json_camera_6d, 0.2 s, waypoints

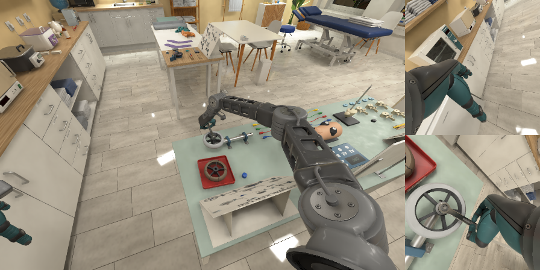R 41 -46 959, 30 40 87, -93 32 18, 1, tips 18 34 107, 18 56 108, 6 44 65, -10 43 57. L -410 190 337, 0 68 73, 86 37 -35, 96, tips 15 12 123, 21 -106 124, 4 -106 125, -13 -107 122. Head -60 47. Camera 766, 0 -68 -73
{"right": {"position": [0.041, -0.046, 0.959], "rotation": [0.206, 0.860, -0.467, -0.931, 0.319, 0.176], "gripper": 0.001, "thumb": [0.018, 0.034, 0.107], "index": [0.018, 0.056, 0.108], "middle": [0.006, 0.044, 0.065], "ring": [-0.010, 0.043, 0.057]}, "left": {"position": [-0.410, 0.190, 0.337], "rotation": [0.506, -0.630, 0.589, 0.862, 0.369, -0.346], "gripper": 0.096, "thumb": [0.015, 0.012, 0.123], "index": [0.021, -0.106, 0.124], "middle": [0.004, -0.106, 0.125], "ring": [-0.013, -0.107, 0.122]}, "head": [-1.039, 0.819]}

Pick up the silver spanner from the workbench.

{"right": {"position": [0.046, -0.046, 0.961], "rotation": [0.149, 0.872, -0.465, -0.933, 0.279, 0.225], "gripper": 0.000, "thumb": [0.018, 0.037, 0.104], "index": [0.019, 0.053, 0.106], "middle": [0.006, 0.044, 0.064], "ring": [-0.010, 0.042, 0.057]}, "left": {"position": [-0.409, 0.189, 0.337], "rotation": [0.505, -0.631, 0.589, 0.863, 0.368, -0.345], "gripper": 0.096, "thumb": [0.015, 0.012, 0.123], "index": [0.021, -0.106, 0.124], "middle": [0.004, -0.106, 0.125], "ring": [-0.013, -0.107, 0.122]}, "head": [-1.036, 0.820]}
